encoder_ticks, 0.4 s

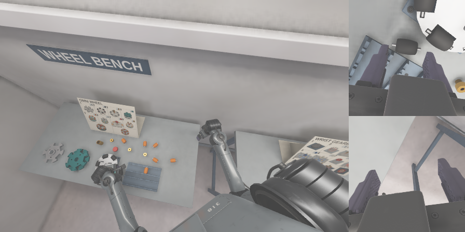R joints -20 -6 17 112 0 -91 -16, 300 -330 982, 0 0 -100, -3 -100 0, 94. L joints -4 -4 9 87 25 -82 39, 387 316 916, 0 1 -100, 96 -28 0, 57. Torso joints 698. Base. Camera 212 -30 1809, 36 -21 -91, -50 -87 0
1825,1975,2243,3322,2044,1010,1863,94,2006,2004,2154,3040,2335,1117,2496,57,698,0,0,2048

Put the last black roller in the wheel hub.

1825,1975,2243,3323,2044,1010,1862,94,2012,1993,2175,3013,2320,1138,2485,57,698,0,0,2048
